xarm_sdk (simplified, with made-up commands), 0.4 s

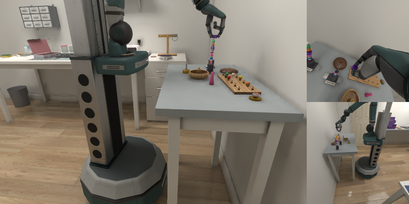R 502 97 991, 3 17 -99, 100 -5 2, 8, tips 15 31 124, 16 63 125, 7 44 65. Base. Camera 477 -845 1033, -27 88 -39, 96 28 -3
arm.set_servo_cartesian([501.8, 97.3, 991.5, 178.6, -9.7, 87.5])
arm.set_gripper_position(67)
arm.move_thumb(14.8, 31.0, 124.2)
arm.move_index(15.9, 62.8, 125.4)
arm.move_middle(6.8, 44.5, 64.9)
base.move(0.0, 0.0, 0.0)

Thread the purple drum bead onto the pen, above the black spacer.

arm.set_servo_cartesian([487.7, 124.1, 990.1, 178.8, -10.0, 90.5])
arm.set_gripper_position(0)
arm.move_thumb(15.8, 35.0, 123.2)
arm.move_index(15.9, 58.8, 124.4)
arm.move_middle(6.8, 44.5, 64.7)
base.move(0.1, 0.0, 0.0)
